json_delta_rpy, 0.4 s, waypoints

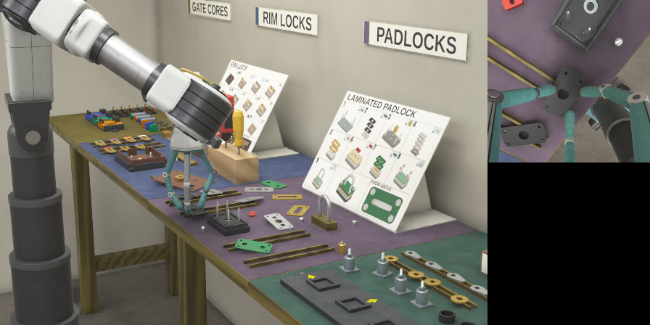R 359 -52 25, 0 -1 -100, -98 -19 0, 40, tips 0 -29 199, 20 14 198, -21 14 198. Base. Camera -129 -1791 628, 33 91 -26, 94 -34 -1

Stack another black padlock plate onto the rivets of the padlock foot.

{"arm": {"position": {"x": 7.3, "y": -16.0, "z": 38.5}, "rotation": {"roll": -0.1, "pitch": 0.1, "yaw": 0.1}, "grip": 0.15, "thumb": {"thumb_x": 0.0, "thumb_y": 3.2, "thumb_z": -0.5}, "index": {"index_x": -0.8, "index_y": -2.8, "index_z": -0.2}, "middle": {"middle_x": 1.1, "middle_y": -2.7, "middle_z": -0.5}}, "base": {"forward": 0.1, "left": 0.7, "turn_left": 0.0}}
